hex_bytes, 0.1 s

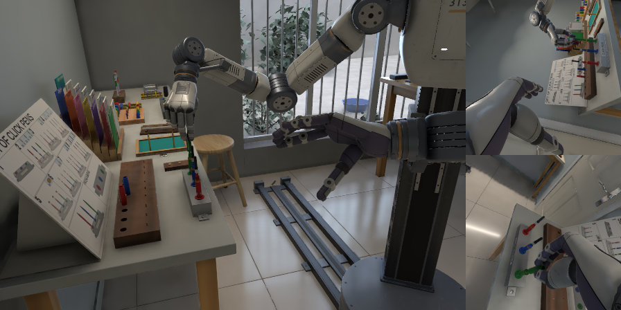R -129 304 866, -5 100 2, -10 2 -100, 4, tips 15 37 125, 24 55 125, 6 57 126, -10 41 61, -22 40 55. L 105 245 519, -83 52 -19, 47 49 -74, 96, tips 15 12 123, 21 -106 124, 4 -106 125, -13 -107 122, -28 -104 102. Base. Camera 453, -1 39 92, 100 4 0

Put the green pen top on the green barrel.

8027FF815800800800FE8800800800800800800800800800800800800800800800800800800800800800000800800800800800800800800800800800800800800800800800800
